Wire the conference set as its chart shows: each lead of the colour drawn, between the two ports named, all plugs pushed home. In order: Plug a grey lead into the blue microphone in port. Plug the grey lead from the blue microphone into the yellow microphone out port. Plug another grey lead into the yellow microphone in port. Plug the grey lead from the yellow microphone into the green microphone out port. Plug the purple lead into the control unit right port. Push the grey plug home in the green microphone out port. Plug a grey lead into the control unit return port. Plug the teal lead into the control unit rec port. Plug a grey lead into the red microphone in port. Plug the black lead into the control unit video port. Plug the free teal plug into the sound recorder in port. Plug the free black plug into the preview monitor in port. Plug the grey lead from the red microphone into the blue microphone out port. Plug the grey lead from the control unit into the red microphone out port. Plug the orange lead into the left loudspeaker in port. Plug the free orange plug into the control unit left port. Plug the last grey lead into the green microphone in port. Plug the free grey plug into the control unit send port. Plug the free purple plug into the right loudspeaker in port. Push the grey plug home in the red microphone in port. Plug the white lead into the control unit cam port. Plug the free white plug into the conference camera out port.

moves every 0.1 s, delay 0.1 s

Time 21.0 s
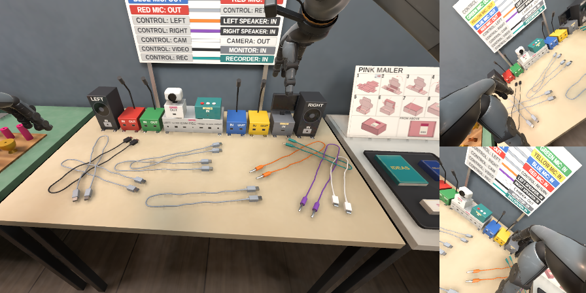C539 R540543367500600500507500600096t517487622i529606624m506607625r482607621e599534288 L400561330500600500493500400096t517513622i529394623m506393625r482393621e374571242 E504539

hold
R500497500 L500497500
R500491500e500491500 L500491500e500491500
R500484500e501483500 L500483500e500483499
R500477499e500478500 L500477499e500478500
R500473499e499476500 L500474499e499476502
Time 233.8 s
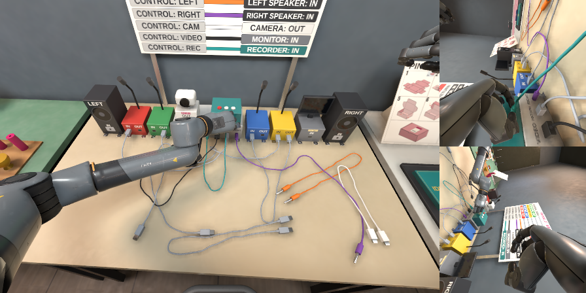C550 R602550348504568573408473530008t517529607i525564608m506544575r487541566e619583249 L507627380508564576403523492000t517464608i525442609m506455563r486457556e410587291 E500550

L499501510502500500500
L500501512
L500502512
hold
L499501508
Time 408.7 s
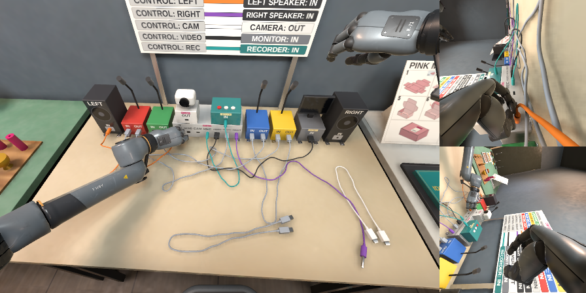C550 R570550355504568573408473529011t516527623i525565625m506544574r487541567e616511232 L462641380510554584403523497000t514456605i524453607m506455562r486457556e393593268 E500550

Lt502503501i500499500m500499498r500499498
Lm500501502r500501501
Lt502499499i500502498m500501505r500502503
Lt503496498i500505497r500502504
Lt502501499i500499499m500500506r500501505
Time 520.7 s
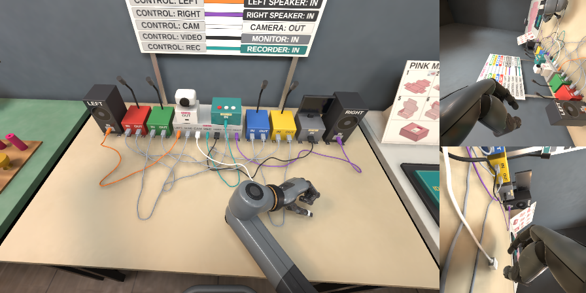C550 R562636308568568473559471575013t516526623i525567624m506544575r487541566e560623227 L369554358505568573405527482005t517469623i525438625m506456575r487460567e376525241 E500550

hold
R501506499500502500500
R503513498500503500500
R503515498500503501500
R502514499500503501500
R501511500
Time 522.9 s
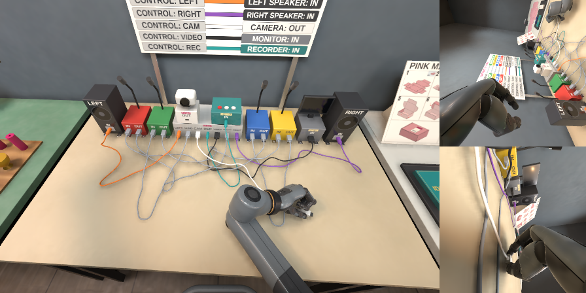C550 R563645308566568469563472572001t513534623i525560625m506544574r487541565e559623226 L369554358505568573405527482005t517469623i525438625m506456575r487460567e376525241 E500550

Ri498475488m500500497r500500497
Rt508524491m500500497
R501502499499500500500m500500497r500500497
R501500499
R501490499499499500500m500500497r500500497
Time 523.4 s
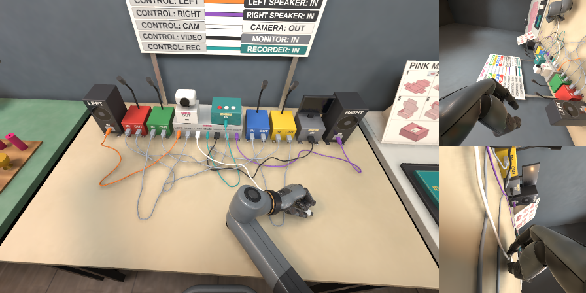C550 R563645308567568469563471572000t511536622i525559625m506544569r487541561e559623226 L369554358505568573405527482005t517469623i525438625m506456575r487460567e376525241 E500550

R501478500
R500466500500498500500t508517494i498481492m500500497r500501498
R498457500500496500500t507510498i499488496m500500497r500501498e506500508
R493455503500492500500t508512497i499487495m500501498
R488458507500487500500t507515496i499484494r500501499
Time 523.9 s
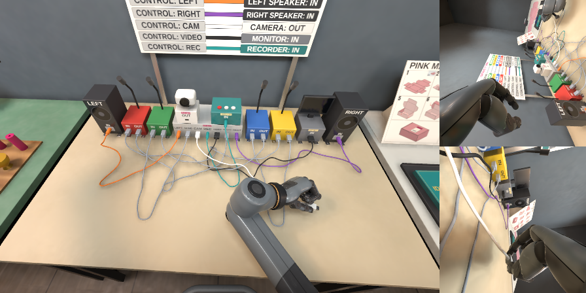C550 R563631308568568472560472575001t512535623i525560625m506544565r487541557e560623228 L369554358505568573405527482005t517469623i525438625m506456575r487460567e376525241 E500550

R484467509500483499500t505515496i499486495m500501499
R481477510500482499500t504516495i499484494r500501500
R480485511500482500500t504519493i499482492
R481488512500481500500t503512496i499488495
R481490512500481500500t504513496i499486495
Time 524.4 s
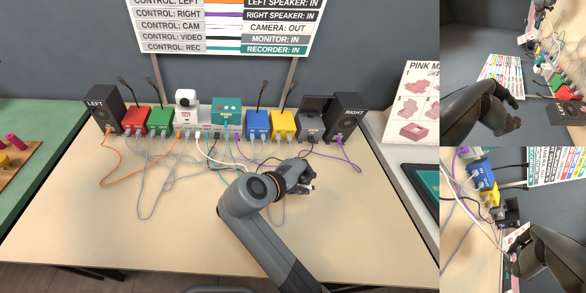C550 R554615313573568493535472589002t514534623i525560625m506545563r486543556e563623232 L369554358505568573405527482005t517469623i525438625m506456575r487460567e376525241 E500550

R480492511500481500500e511498504
R480494511501481500500
R481494512501481501500
R481494512500481501500t505516495i499484494
R480494512500481500500t505518494i499482493
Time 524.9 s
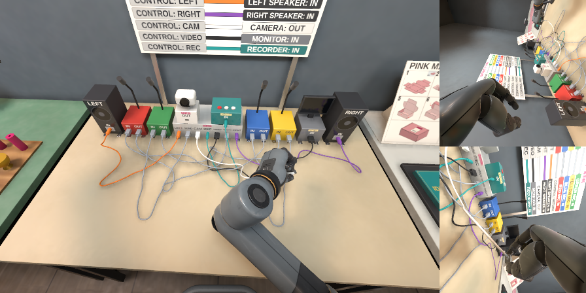C550 R543611321571568520500471596002t513534623i525560625m506545563r486543556e568622234 L369555358505568573405527482005t517469623i525438625m506456575r487460567e376525241 E500550

R480494512500481500500t505521493i498479491
R480494513500481501500t505523491i498477489
R479495513501481501500t506525490i498475488
R478494514501481500500t508525490
R477495515500481500500
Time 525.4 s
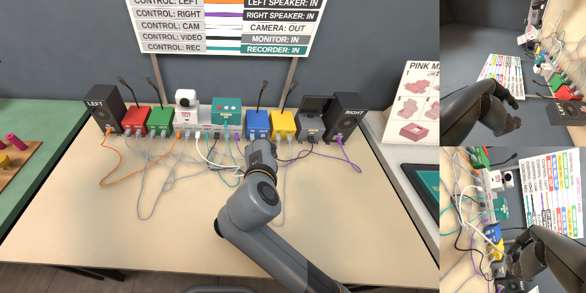C550 R531608329559568543467472590000t511535623i525559625m506545563r486543556e573621237 L369555358505568573405527482005t517469623i525438625m506456575r487460567e376525241 E500550

R475495517500480500500
R473496518500480501500e509496519
R472497519500481501500e508495521
R469497521501481501500
R465498524501481501500
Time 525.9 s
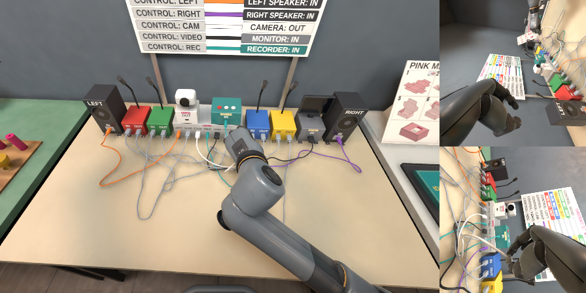C550 R517606338540568561437472572000t511536622i525559625m506545563r486543556e577619246 L369554358505568573405527482005t517469623i525438625m506456575r487460567e376525241 E500550

R462500527500482500500
R459502528500483500500
R457503529500485501500
R456504529500487501500
R455505530500488501500t511524491
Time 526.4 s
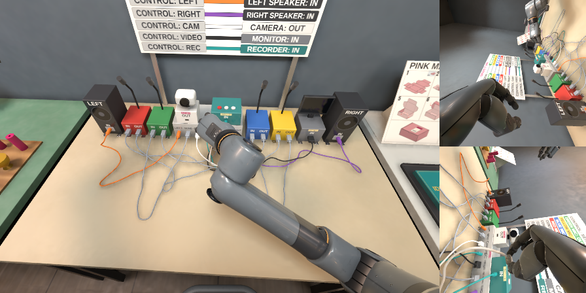C550 R495606353519568571417472549000t511536622i525559625m506545563r486543556e573615263 L369555358505568573405527482005t517469623i525438625m506456575r487460567e376525241 E500550

R456507530500488501500
R461510529500490501500
R468514527500492501500
R480520523500494501500
R491525519e496494509
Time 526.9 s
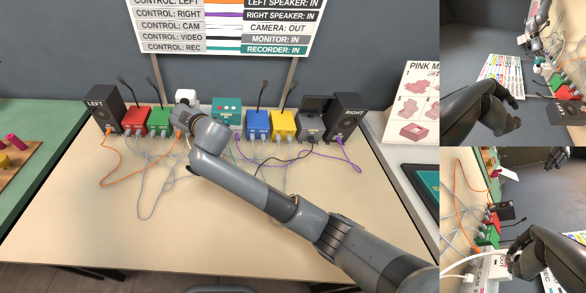C550 R473611369505568573410472532000t512535623i525559625m506545563r486543556e562609278 L369555358505568573405527482005t517469623i525438625m506456575r487460567e376525241 E500550

R497523514500499500500e502494509
R500518510e502496506
R501513506t510522492i498478490e500499501
R501507504t510514496i499485494
Rt509511497i499488496
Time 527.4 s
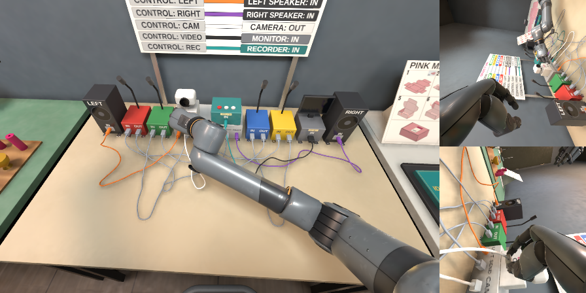C550 R471621377503568573409472530000t512535623i525559625m506545563r486543556e561606282 L369554358505568573405527482005t517469623i525438625m506456575r487460567e376525241 E500550

hold
R500500500t505513496
Rt503512496
hold
hold
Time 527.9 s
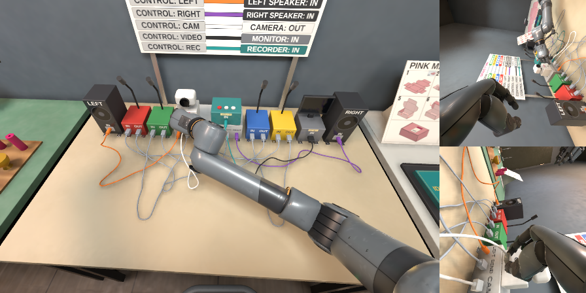C550 R471622377503568573409472530003t516534624i525560625m506545563r486543556e561607282 L369554358505568573405527482005t517469623i525438625m506456575r487460567e376525241 E500550

hold
Rt502513496
hold
R501500501500498500500
R501502502501493500500
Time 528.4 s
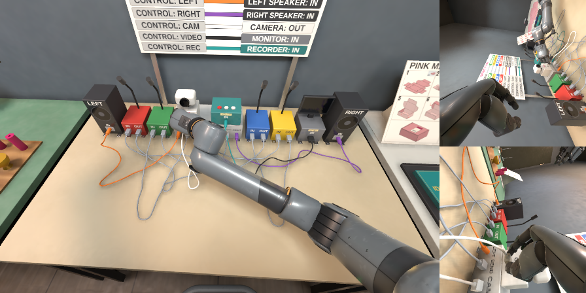C550 R471622377503568573409472530003t515534623i525560625m506545563r486543556e561607282 L369554358505568573405527482005t517469623i525438625m506456575r487460567e376525241 E500550

R501503502502490501500
R501503502501493501500i499486495
Rt503512497i499487495
R499499500500499500500
hold
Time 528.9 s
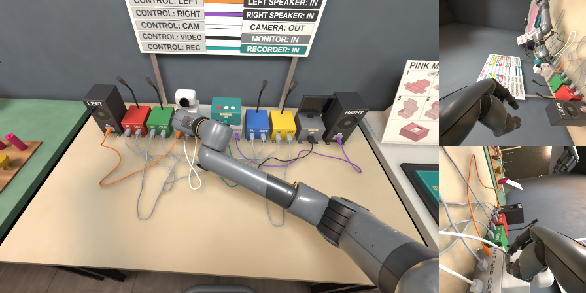C550 R470623378495567574406471520002t514534623i525560625m506545563r486543556e565604284 L369554358505568573405527482005t517469623i525438625m506456575r487460567e376525241 E500550

hold
R501501500
hold
hold
hold
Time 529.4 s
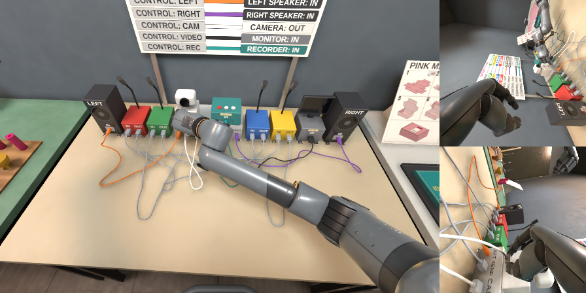C550 R470623378494567574406471519003t514533623i525559625m506545563r486543556e566604284 L369554358505568573405527482005t517469623i525438625m506456575r487460567e376525241 E500550

R500500501500506503500
R501501502499511505500
R501502502499508503500t503514496
R501501504500503501500t503513496i499489496
R501500505
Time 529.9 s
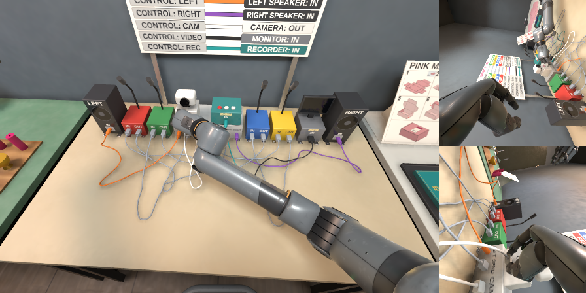C550 R471624379499567574410467529002t513534623i525559625m506545563r486543556e561608280 L369554358505568573405527482005t517469623i525438625m506456575r487460567e376525241 E500550

R501500505
R500501504i499488496
R500501504t504514496i499485495
Rt504517494i499483493
Rt504520493i498481491
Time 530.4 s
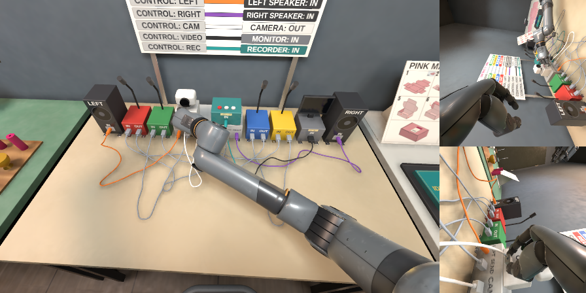C550 R471624381499567574410466529002t513534623i525559625m506545563r486543556e560608281 L369554358505568573405527482005t517469623i525438625m506456575r487460567e376525242 E500550

R501501503t505522492i499479490
Rt506525490i498477489
R501501503t507526490i498477489
hold
hold
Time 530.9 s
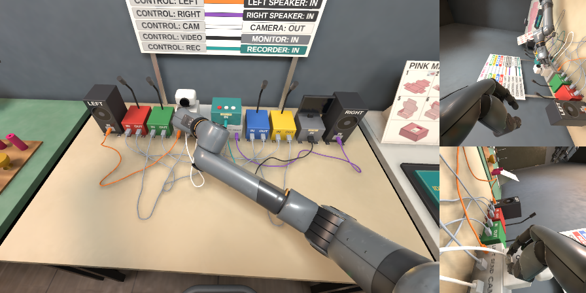C550 R471624381499567574410466529001t511535623i524558624m506545563r486543556e559608281 L369554358505568573405527482005t517469623i525438625m506456575r487460567e376525242 E500550

R500501502500501503500
R500501502500501505500
R500502504
R500502507501499501500
R500502508
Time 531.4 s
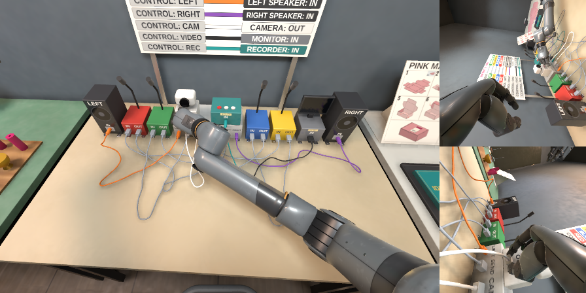C550 R470624381496567574412462530000t510535623i524558624m506545563r486543556e558609279 L369554358505568573405527482005t517469623i525438625m506456575r487460567e376525242 E500550

R501502509500500500500
R501503510
R501503511t510526490
R501503511
R501503509
